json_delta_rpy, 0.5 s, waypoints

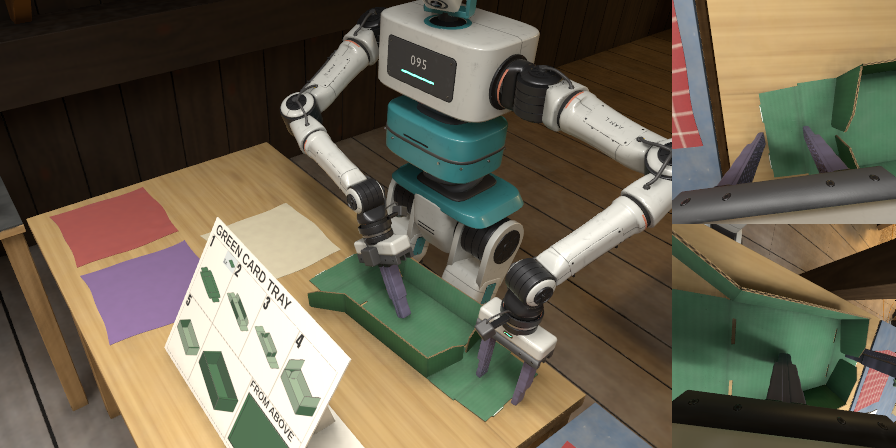R 376 233 16, -1 50 -86, -4 86 50, 0. L 363 483 14, 0 -4 -100, 5 -100 4, 70. Base. Camera 1053 871 920, -50 -64 -59, -79 62 0

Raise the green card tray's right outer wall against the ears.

{"right": {"position": {"x": -4.0, "y": -0.5, "z": -14.9}, "rotation": {"roll": -1.0, "pitch": 0.8, "yaw": 0.2}}, "left": {"position": {"x": 0.6, "y": -7.0, "z": -4.0}, "rotation": {"roll": -0.6, "pitch": 0.1, "yaw": 0.0}, "grip": 0.54}, "base": {"forward": 0.1, "left": -0.1, "turn_left": 0.0}}
